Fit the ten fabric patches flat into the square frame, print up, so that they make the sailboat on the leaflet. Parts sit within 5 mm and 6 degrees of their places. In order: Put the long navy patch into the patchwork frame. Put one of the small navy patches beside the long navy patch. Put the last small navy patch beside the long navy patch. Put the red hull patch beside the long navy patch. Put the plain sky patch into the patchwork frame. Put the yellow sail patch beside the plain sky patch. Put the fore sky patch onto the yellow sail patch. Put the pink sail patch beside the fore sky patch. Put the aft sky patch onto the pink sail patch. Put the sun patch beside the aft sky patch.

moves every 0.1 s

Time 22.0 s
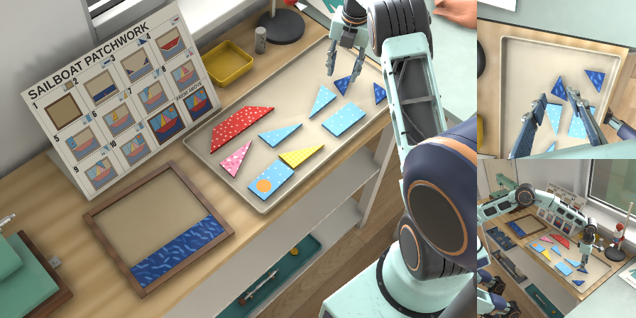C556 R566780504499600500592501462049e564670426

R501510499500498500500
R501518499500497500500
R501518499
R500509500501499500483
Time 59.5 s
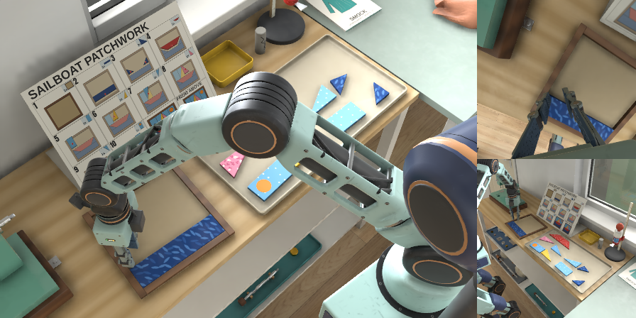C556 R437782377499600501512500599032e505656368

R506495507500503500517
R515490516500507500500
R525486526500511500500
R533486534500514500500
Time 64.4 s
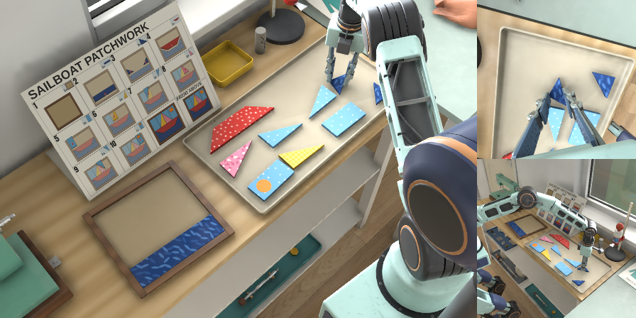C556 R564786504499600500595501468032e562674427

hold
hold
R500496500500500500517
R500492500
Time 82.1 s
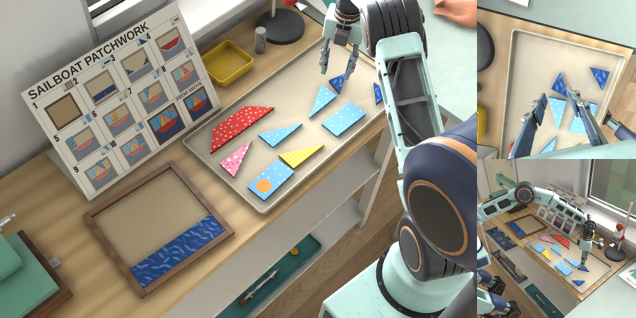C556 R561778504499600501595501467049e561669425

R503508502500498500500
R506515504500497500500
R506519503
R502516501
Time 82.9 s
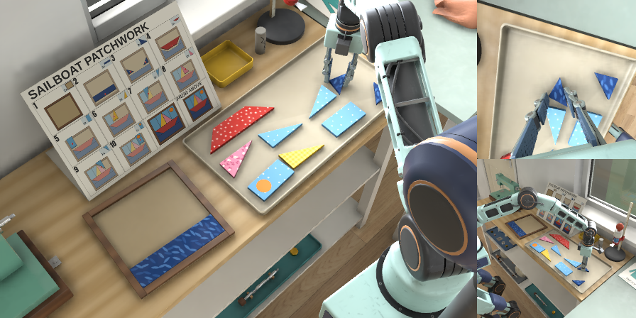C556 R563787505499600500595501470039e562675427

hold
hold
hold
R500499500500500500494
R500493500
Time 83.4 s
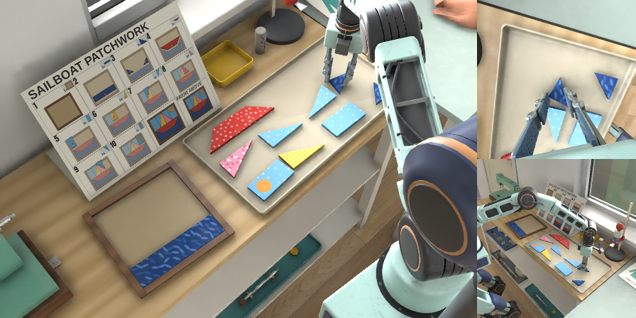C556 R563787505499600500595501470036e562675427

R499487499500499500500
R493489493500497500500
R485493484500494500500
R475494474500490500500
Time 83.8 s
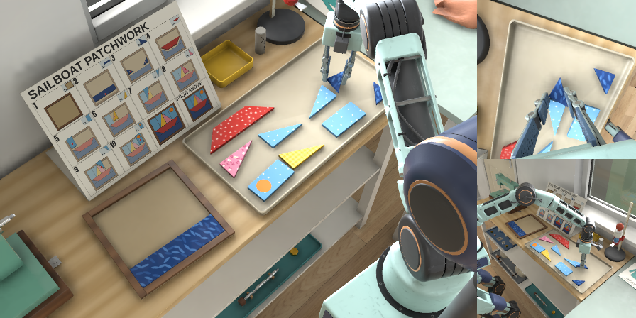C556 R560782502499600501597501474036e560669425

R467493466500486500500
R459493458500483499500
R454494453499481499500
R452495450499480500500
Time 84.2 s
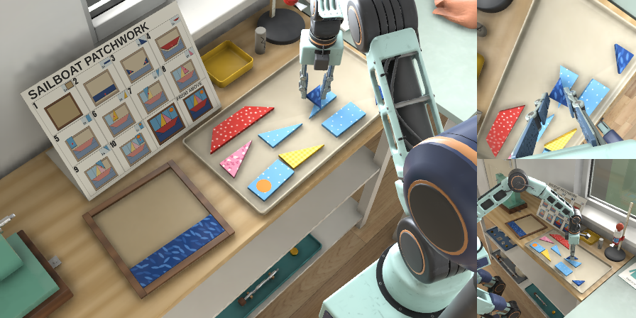C556 R543780484499600501600501499036e552656415

R453495451499481500500
R454495452499481500500
R453496451499480500500
R452497450499480500500
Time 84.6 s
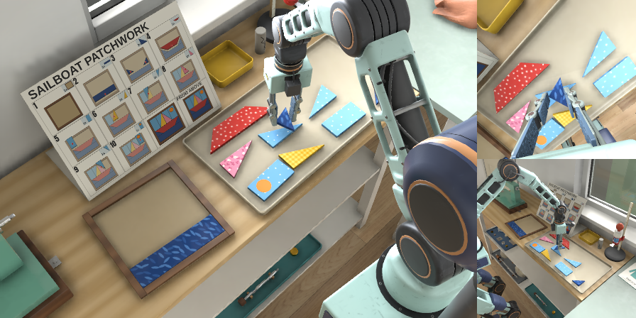C556 R524778466499600501597501524036e544647404

R454498452500481500500
R453499452499481500500
R452499450499480500500
R453500451499481500500
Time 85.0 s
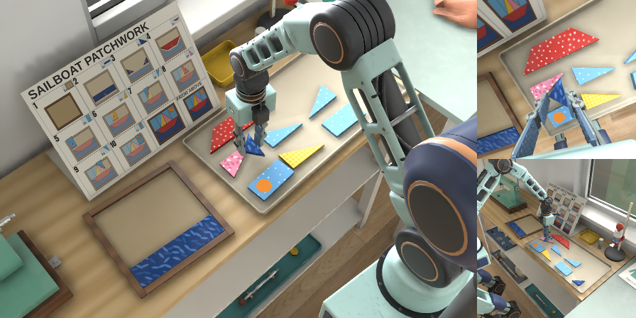C556 R501777442499600500584500555036e536642394

R453501451500481500500
R453501452500480500500
R453502452500480501500
R452503451499480501500
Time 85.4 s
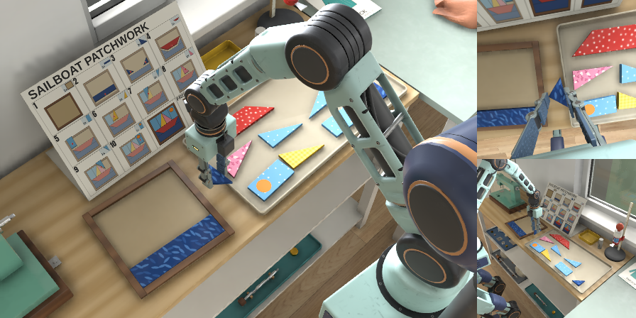C556 R480778421499600501564500577036e527642385

R452504450500481500500
R453504452500481500500
R452505451500480501500e474512478
R453505452500480501500e474515478
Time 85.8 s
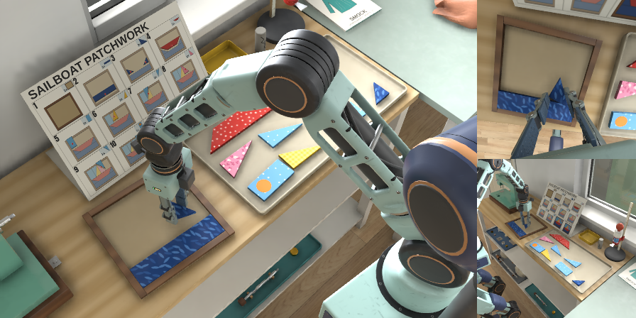C556 R461779402500600500542500591036e516647376

R453505452500481501500e476517480
R461505459500485501500e480516484
R469504467500489501500
R478503478500493501500
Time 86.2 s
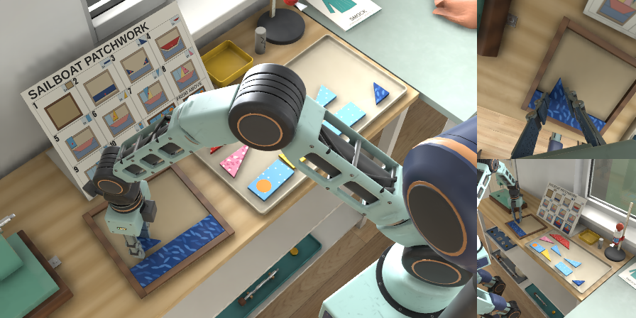C556 R441782382499600501516500599036e506654368

R485502486
R492501492499499500500
R497500497
hold
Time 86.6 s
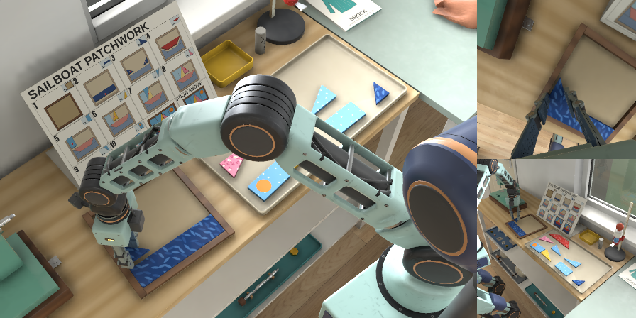C556 R437782377499600500512500599036e504656367

hold
hold
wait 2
R500504500
R499508500501500500500
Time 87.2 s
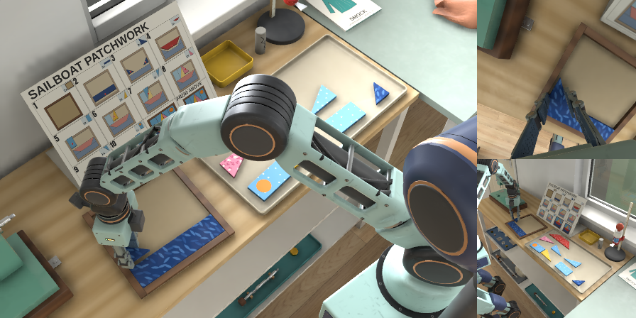C556 R437783377499600500513500599036e504657367

R499509500
R500507499
R500503497
R499501495
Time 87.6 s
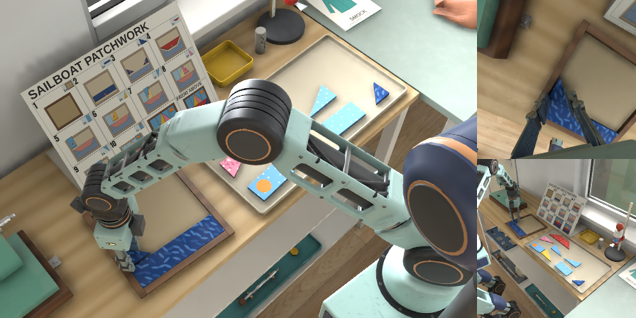C556 R437786377499600501513499599036e503658366

R499501496
hold
R500502499
R500502499499500500510
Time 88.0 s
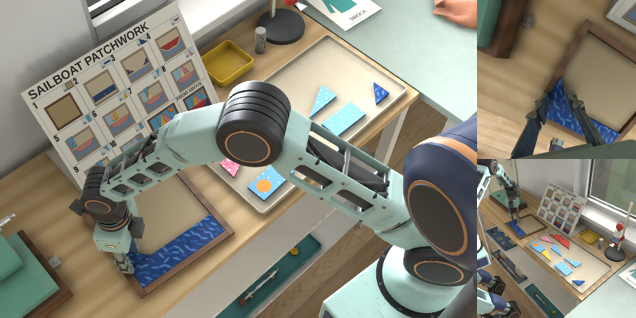C556 R437786376499600501512499599036e502658366

R500501499500500500508
hold
R500500500
R500499501
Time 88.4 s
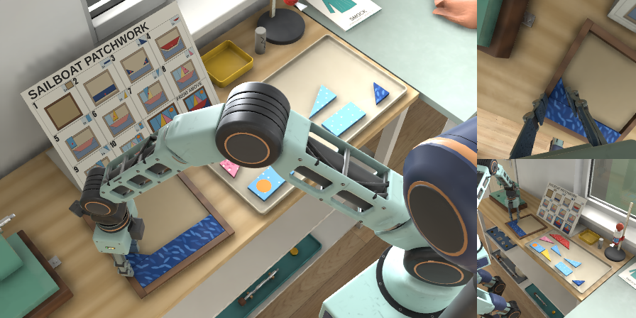C556 R437786376499600501512499599044e502658365

R500494501
R502488501
R509488506499502500500
R516490513499504500500
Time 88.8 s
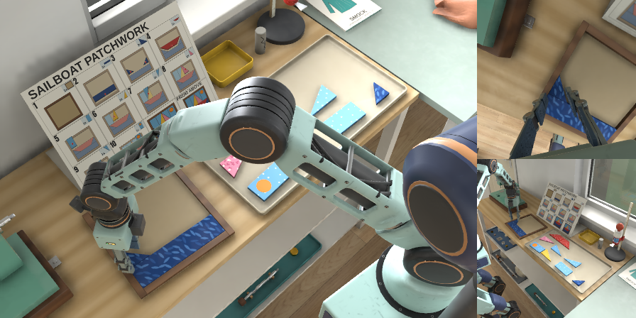C556 R437783376499600501513499599044e505655366

R527491523500506500500
R537490531500508500500
R546491537500509500500
R552493542500511500500
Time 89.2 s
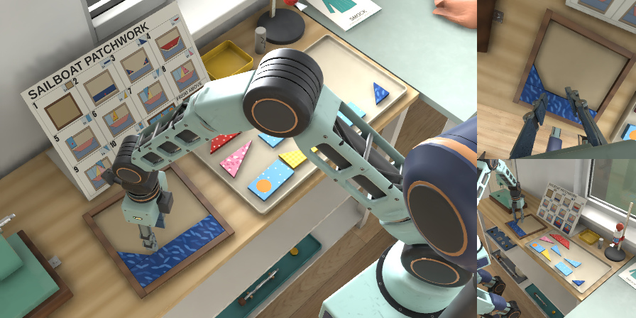C556 R451779387499600500523500597044e514647371

R553495543500511499500
R554496543500511499500
R554496543500511499500
R555496544500511500500
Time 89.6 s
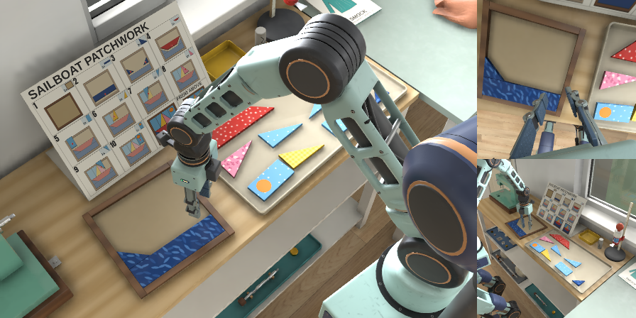C556 R477777408499600501540500591044e527639379

R553497543499511500500
R554498544500511499500
R554498544500511499500
R554498544500512499500
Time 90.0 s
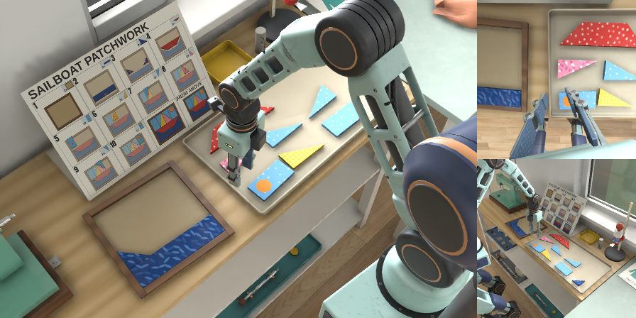C556 R501776427499600501555500584044e539636388

R555499544500512500500
R554500543500511500500
R553501543500511499500
R553502544500511499500
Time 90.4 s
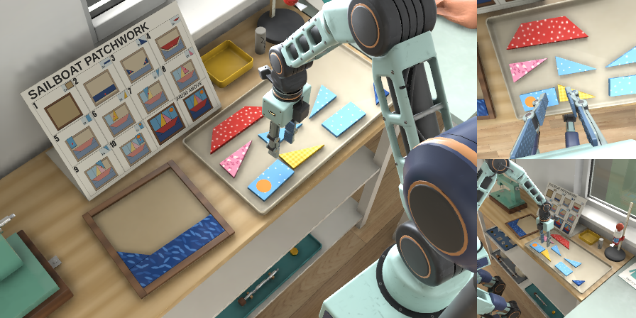C556 R525775446499600500569501573044e551637396

R552503543500511500500
R553503543501511500500
R553503543501511500500
R555503544500511499500
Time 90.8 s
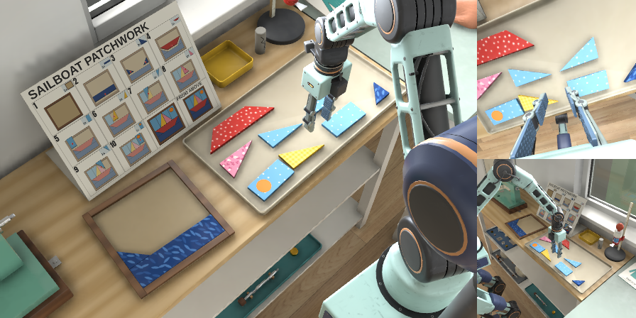C556 R545776462499600500578501562044e561642406

R554504544500511499500
R552505543501511500500
R553506543501512500500
R553506543501511500500
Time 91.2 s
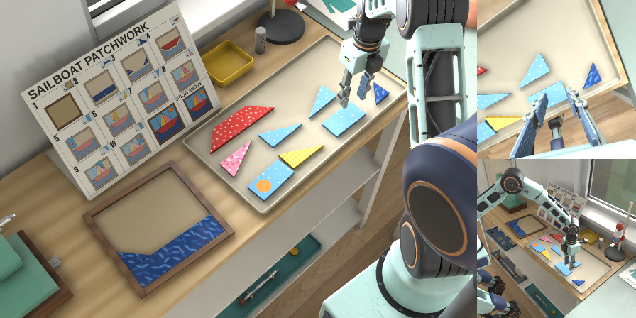C556 R572778483499600500589501545044e572652416

R544505536501509500500
R536503529501507500500
R525502520501504499500
R515502513
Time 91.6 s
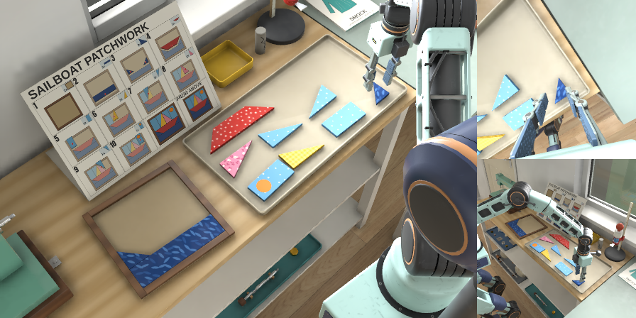C556 R589780496499600500593501536044e580663423

R507501507
R503500503501500500500
R501500501
hold
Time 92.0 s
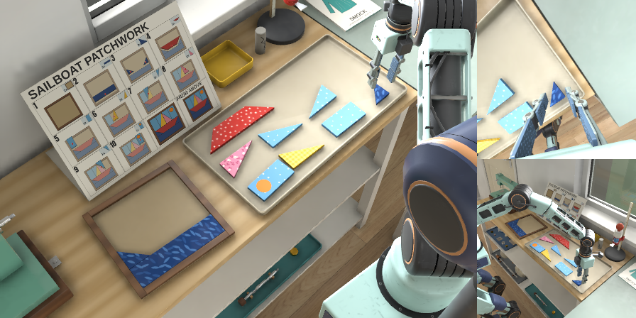C556 R591780498499600501593501536044e581664424

hold
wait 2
R500510499500501499500
R500519499
R499518499
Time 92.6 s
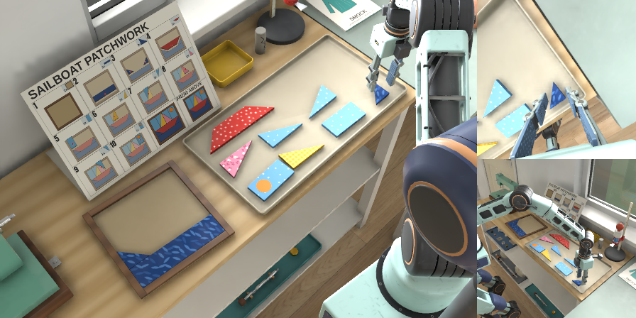C556 R591783497500600501594500535044e580666425

R500509500501500500484
R500503500
R500501500
hold
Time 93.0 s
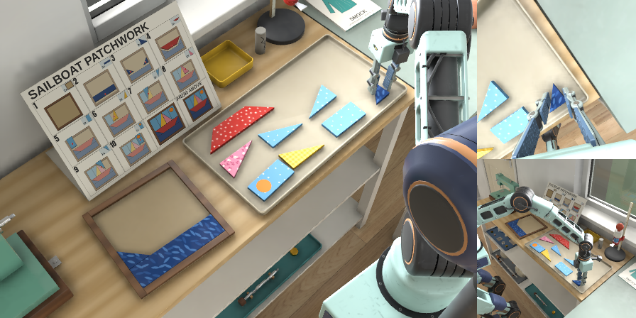C556 R591787497500600501594500535032e580667425

hold
hold
R500499500500500500496
R500493500
R499488499
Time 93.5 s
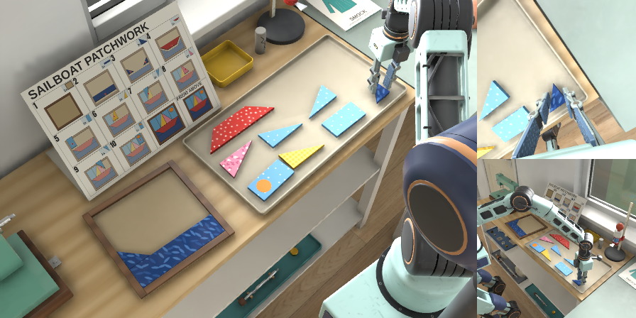C556 R591785498500600502594499535031e580667425

R492488494
R483493487
R471493479
R463492472499501500500
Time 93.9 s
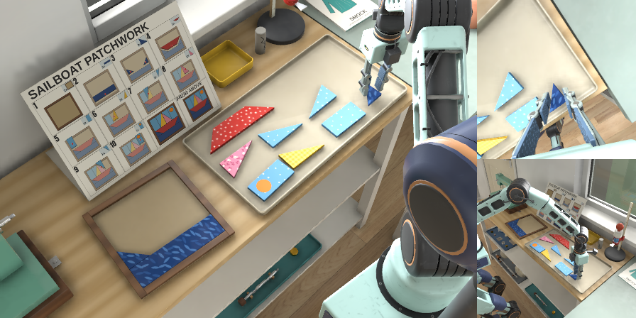C556 R582781491500600502594499535031e576660421

R454492465
R448493460499501500500
R446494459499501500500
R447495460499501500500
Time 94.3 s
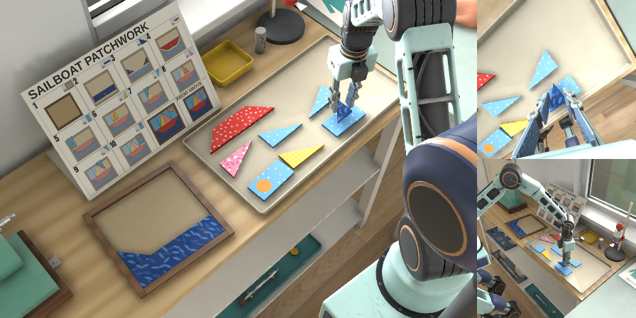C556 R559779474500600501594500533031e564648412

R445496459499502500500
R445496458
R447498459499501500500
R447499459
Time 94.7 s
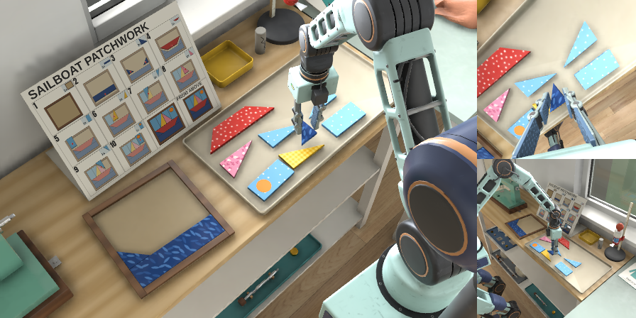C556 R535777456500600501595500531031e552641402

R446500459499501500500
R447501460
R445502459499501501500
R447503459500502501500
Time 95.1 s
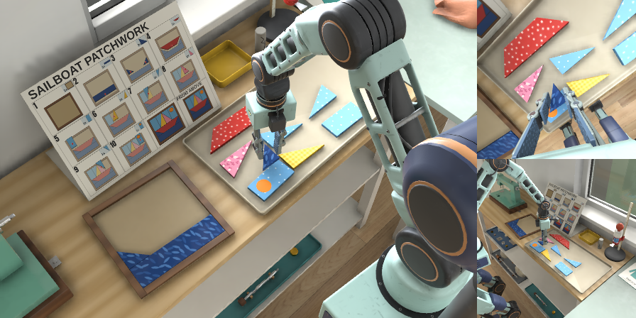C556 R511778439500600501596500530031e539639392

R447504459
R447505460500501500500
R446506459499501500500
R448506461
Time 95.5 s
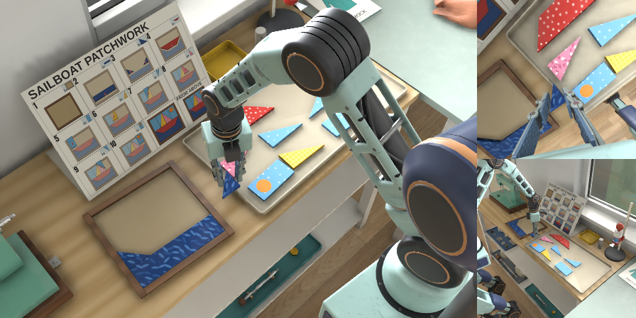C556 R488780421500600500596500528031e526641382

R455506466500501501500
R464505473
R475503481
R484502488
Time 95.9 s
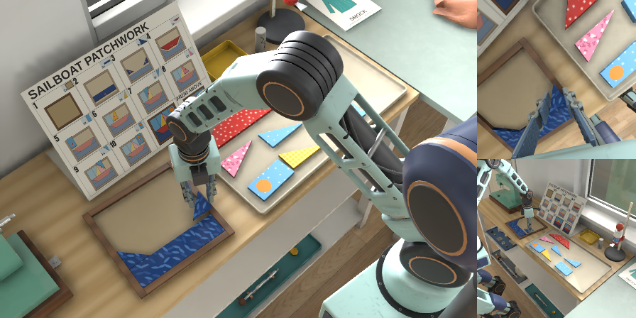C556 R474782411500600501596500527031e518645375

R492501495
R497501497
R499500499
hold
hold
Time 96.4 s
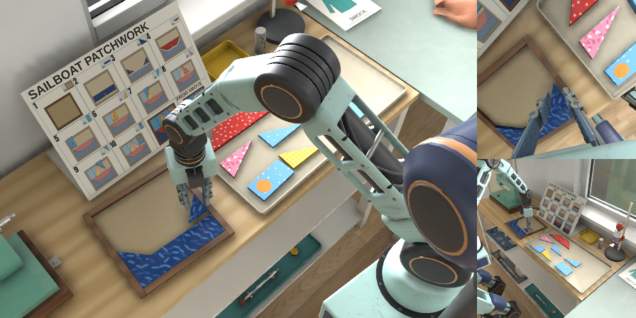C556 R472782409499600500596501527031e517645374

hold
hold
R501502502491500497500
R501504503483500495500
R500505504486500497500
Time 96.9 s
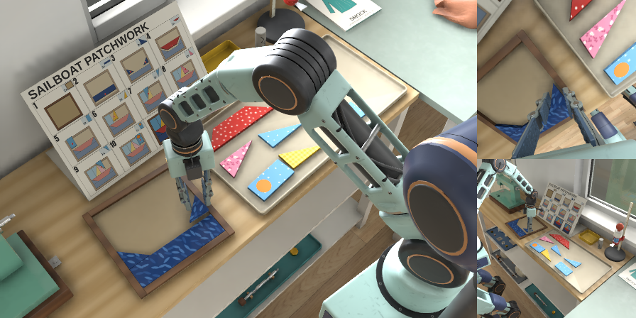C556 R472783410503599489596500527031e517649381

R500506501
R500506499
R500506500
R503504500
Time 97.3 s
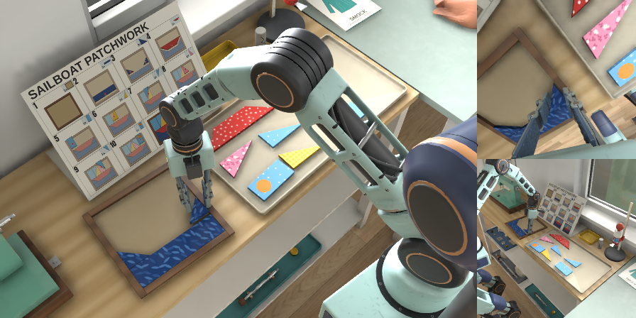C556 R472786410504599484596501527031e516652384

R505501499
R504500499
hold
hold
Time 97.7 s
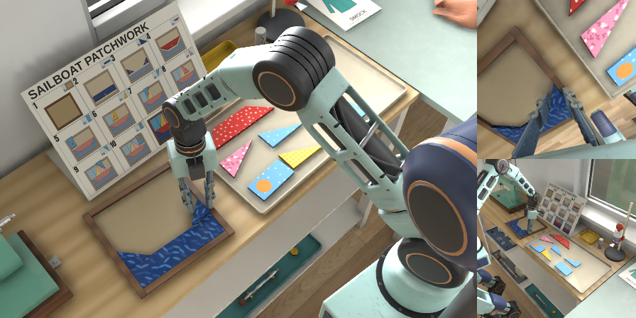C556 R474786410503599484596501527031e517652385

R500502501500500499510
R500502501500500500507
R500501500500500500500
hold
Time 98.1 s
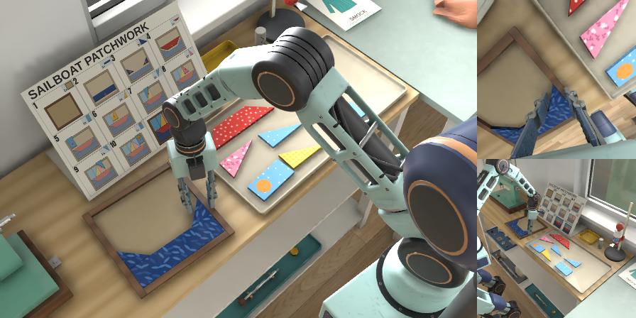C556 R474786410504599484596501527039e516652385

R500499500
R500493500
R500488501500501500526
R503487508501504500500
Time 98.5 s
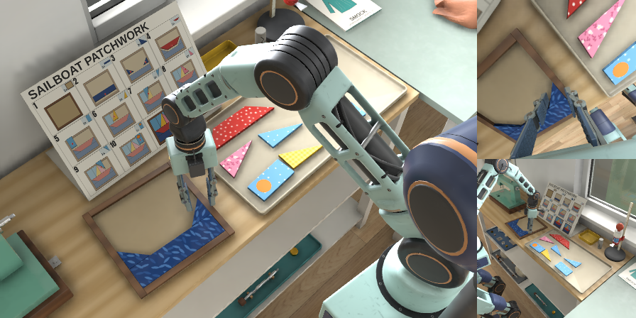C556 R474783411504599484597501525045e517650384

R506488517502509499500
R511487528503516498500
R514486538504522497500
R518487548505527497500
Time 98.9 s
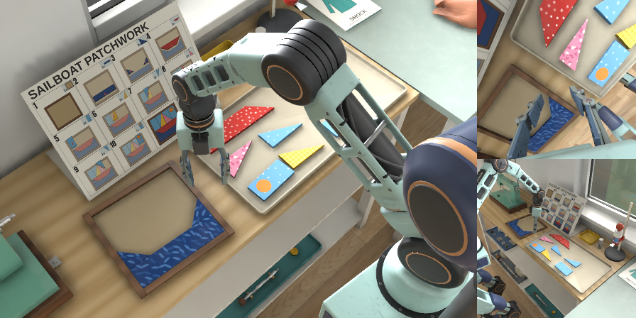C556 R478778422503599488600498504065e520648385

R520492553505529498500
R521497556505531498500
R520501555506531498500
R520505554506531499500
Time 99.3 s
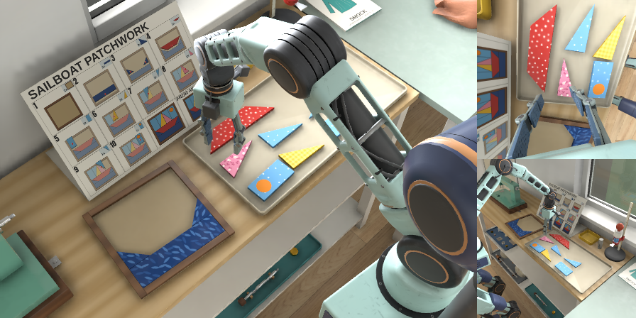C556 R488776448502600495589496454065e521652390

R520507553506529500500
R518509548505525500500
R514509537504518500500
R509507525503511500500
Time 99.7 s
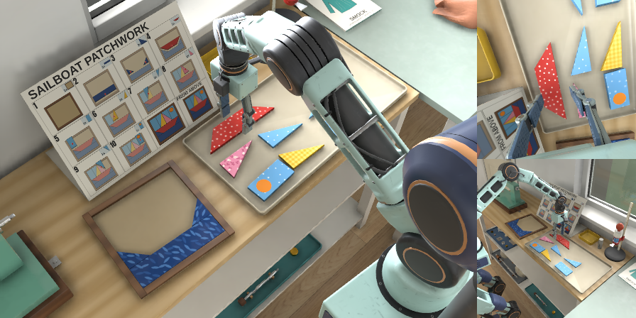C556 R495779465501600499570499428065e521660398

R506504516502506501500
R503502508
R501501504
hold
